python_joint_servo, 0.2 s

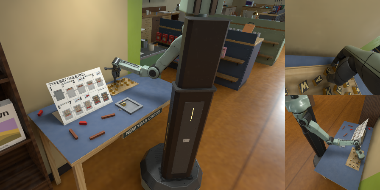R joints -59 28 69 -33 -75 58, 502 511 51, 4 0 -100, 100 6 4, 18, tips 19 30 149, 20 83 150, 8 53 90, -13 48 79. Torso joints 721. Base. Camera -1082 460 835, 85 -12 -51, -11 -99 4
arm.servo_j([-1.029, 0.483, 1.207, -0.571, -1.310, 1.012])
arm.gripper.move(0.018)
arm.move_thumb(0.019, 0.030, 0.149)
arm.move_index(0.020, 0.083, 0.150)
arm.move_middle(0.008, 0.053, 0.090)
arm.move_ring(-0.013, 0.048, 0.079)
torso.move(0.721)
base.move(0.000, 0.000, 0.000)

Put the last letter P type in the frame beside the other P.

arm.servo_j([-1.031, 0.481, 1.210, -0.575, -1.306, 1.015])
arm.gripper.move(0.019)
arm.move_index(0.020, 0.082, 0.150)
arm.move_ring(-0.014, 0.048, 0.079)
